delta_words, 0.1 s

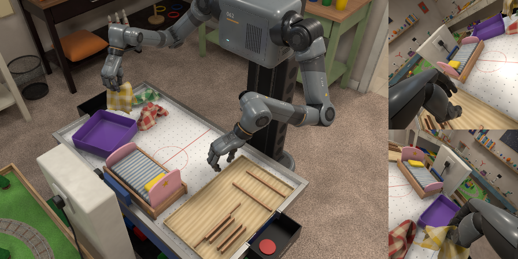R -355 886 1189, 1 100 -1, -43 0 -90, 0, tips 16 36 123, 24 50 125, 6 48 125, -13 48 121. L 59 922 807, 0 100 -1, 96 0 29, 30, tips 17 -24 123, 26 -70 124, 6 -70 124, -15 -70 121. Base. Camera 1070, -3 69 72, 100 4 0

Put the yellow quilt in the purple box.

R left 5 down 9 near 12t503522491i499483492m500492496r499500500 L right 0 open 1t500500500i500500500m500500500r500500500 B500500500
